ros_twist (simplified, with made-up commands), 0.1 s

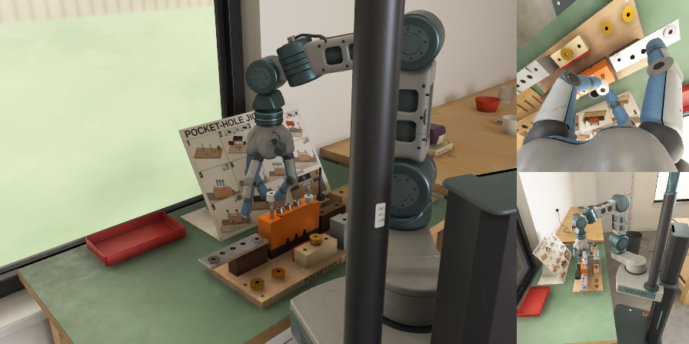R 397 137 158, 0 0 -100, 79 62 0, 15, tips 0 -18 157, 97 0 156, 0 17 157, -97 0 156. Base. Camera -545 454 609, 89 -27 -37, -31 -95 -4

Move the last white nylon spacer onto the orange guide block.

twist: {linear: {x: 0.005, y: -0.001, z: -0.010}, angular: {x: 0.00, y: 0.00, z: -0.04}}
gripper: {position: 0.000}
thumb: {thumb_x: 0.000, thumb_y: 0.000, thumb_z: 0.000}
index: {index_x: 0.000, index_y: 0.000, index_z: 0.000}
middle: {middle_x: 0.000, middle_y: 0.000, middle_z: 0.000}
ring: {ring_x: 0.000, ring_y: 0.000, ring_z: 0.000}
cmd_vel: {linear: {x: 0.000, y: 0.000}, angular: {z: 0.00}}
